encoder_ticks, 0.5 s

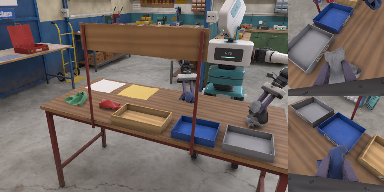R joints 92 52 -93 101 77 -53 23, 604 -177 929, 52 31 -79, 52 -85 0, 34. L joints 95 55 -97 86 110 -54 -29, 599 224 925, 34 -48 -81, -81 -59 0, 33. Torso joints 313. Base. Camera 1971 86 1523, -85 -36 -39, -39 92 0
3093,2636,990,3195,2925,1447,2305,34,3127,2674,939,3029,3296,1432,1718,33,313,0,0,2048

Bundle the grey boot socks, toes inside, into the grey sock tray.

3077,2550,994,3102,2846,1465,2405,33,3152,2613,886,3005,3185,1527,1954,33,314,0,0,2048
